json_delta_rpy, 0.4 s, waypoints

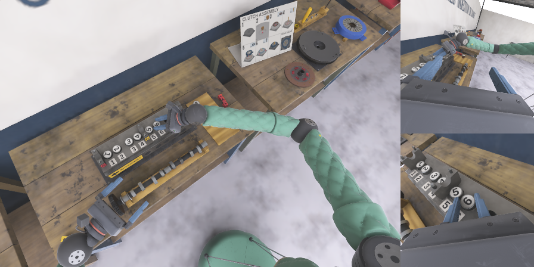R 889 -28 123, 52 63 -58, 77 -64 0, 34. L 653 198 275, 24 -97 -7, -97 -25 3, 110. Base. Camera 481 118 983, 28 -30 -91, -59 -80 8

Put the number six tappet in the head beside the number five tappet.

{"right": {"position": {"x": -0.7, "y": -0.3, "z": -3.5}, "rotation": {"roll": -0.1, "pitch": 0.0, "yaw": 0.5}, "grip": 0.44}, "left": {"position": {"x": -0.1, "y": -0.1, "z": 0.0}}}
